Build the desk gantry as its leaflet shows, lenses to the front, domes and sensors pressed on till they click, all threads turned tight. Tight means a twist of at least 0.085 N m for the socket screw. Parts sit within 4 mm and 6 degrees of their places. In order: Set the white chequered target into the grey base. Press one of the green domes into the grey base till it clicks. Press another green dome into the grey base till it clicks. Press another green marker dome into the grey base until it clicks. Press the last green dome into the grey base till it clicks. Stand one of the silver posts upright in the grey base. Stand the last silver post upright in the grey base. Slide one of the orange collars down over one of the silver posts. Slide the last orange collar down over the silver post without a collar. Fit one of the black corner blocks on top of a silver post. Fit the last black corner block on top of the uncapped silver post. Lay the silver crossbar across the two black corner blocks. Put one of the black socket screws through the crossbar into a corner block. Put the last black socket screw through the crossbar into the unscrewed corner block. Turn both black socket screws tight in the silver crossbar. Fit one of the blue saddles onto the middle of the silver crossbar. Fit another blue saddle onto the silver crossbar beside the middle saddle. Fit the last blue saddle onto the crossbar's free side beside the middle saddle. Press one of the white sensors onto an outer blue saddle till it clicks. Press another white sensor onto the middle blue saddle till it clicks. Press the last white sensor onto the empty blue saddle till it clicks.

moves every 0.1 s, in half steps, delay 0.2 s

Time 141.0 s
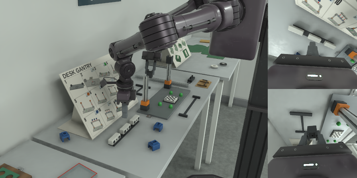C523 R525629612489594469595501468032e597525645 L492635492501600500513500599000e517534430

R490448402500506500500
R488448403500506500500
R489450404500506500500
R489450404498506501500
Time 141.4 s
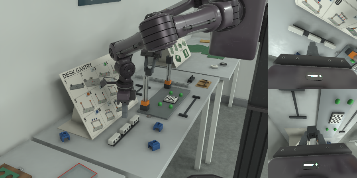C523 R522617590487594469593501464032e593522643 L492635492501600500513500599000e517534430

R489450404498506501500
R489450404500506500500
R491452408500506500500e449478454
R491458412500506500500
